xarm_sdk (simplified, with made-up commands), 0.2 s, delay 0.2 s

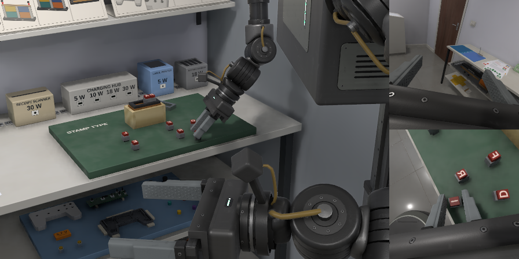R 284 -511 49, 63 11 -77, 17 -99 0, 29. L 390 410 364, 96 -25 -7, -25 -97 1, 110. Camera 344 970 727, -3 -91 -41, -100 4 -2
right.set_servo_cartesian([284.4, -510.6, 48.6, 179.8, -39.9, 10.0])
right.set_gripper_position(224)
left.set_servo_cartesian([390.2, 409.7, 364.5, 172.8, -86.0, -7.5])
left.set_gripper_position(850)

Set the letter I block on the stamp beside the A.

right.set_servo_cartesian([285.1, -511.1, 51.5, 179.8, -39.9, 9.9])
right.set_gripper_position(126)
